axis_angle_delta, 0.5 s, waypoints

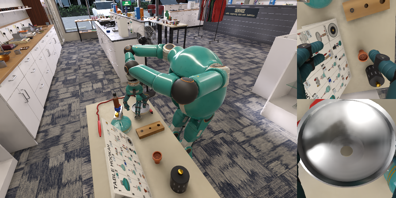R 331 -188 77, 1 0 -100, 61 79 1, 126, tips 0 -83 140, 12 83 141, -12 83 141. L 443 76 315, 1 1 -100, -95 32 -1, 74, tips 0 46 146, 12 -45 146, -12 -45 147. Base. Camera 614 698 818, -30 -76 -58, -92 40 -4

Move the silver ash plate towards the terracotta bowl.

right position: -5.1 11.4 0.7; rotation: 0.15 0.18 0.97 2.4; thumb: 0.0 2.5 0.9; index: 0.0 -2.2 0.8; middle: 0.0 -2.2 0.8
left position: 0.0 0.0 -0.1; rotation: -0.07 0.99 0.14 0.1; gripper: 7.5; thumb: 0.0 0.0 0.0; index: 0.0 0.0 0.0; middle: 0.0 0.0 0.0
base: 0.0 0.0 0.0
